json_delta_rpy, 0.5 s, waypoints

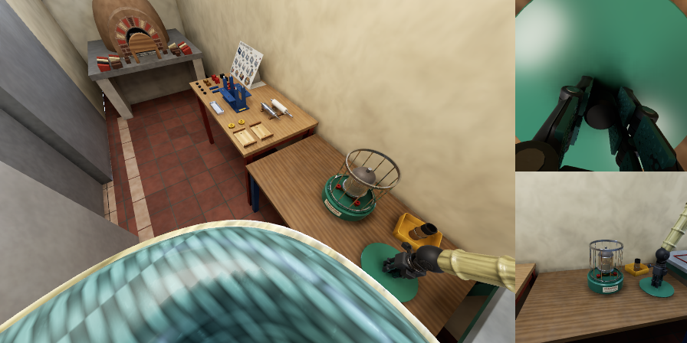R 596 -326 735, 0 0 -100, 16 -99 0, 29. Base. Camera 106 48 1621, 46 40 -79, 66 -75 0

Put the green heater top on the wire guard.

{"arm": {"position": {"x": 0.9, "y": -2.0, "z": 183.7}, "grip": 0.18}, "base": {"forward": 0.1, "left": 0.0, "turn_left": 0.0}}
